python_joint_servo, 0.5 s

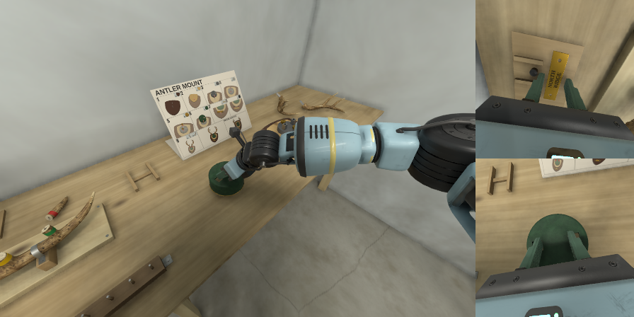R joints 116 20 -108 93 -109 37 35, 575 38 951, 40 50 -77, 78 -63 -1, 50. L joints 106 79 -103 47 102 -76 -85, 372 764 889, 0 0 -100, -78 -63 0, 40. Torso joints 446. Base. Head 0 42. Camera 175 0 1367, 74 0 -67, 0 -100 0
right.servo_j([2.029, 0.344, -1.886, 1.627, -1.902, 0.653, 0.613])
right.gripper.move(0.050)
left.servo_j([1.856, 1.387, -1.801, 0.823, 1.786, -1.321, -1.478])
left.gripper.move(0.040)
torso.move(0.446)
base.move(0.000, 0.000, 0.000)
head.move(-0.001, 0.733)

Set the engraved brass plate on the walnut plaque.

right.servo_j([2.029, 0.342, -1.886, 1.625, -1.901, 0.654, 0.612])
right.gripper.move(0.039)
left.servo_j([1.816, 1.372, -1.803, 0.803, 1.815, -1.289, -1.489])
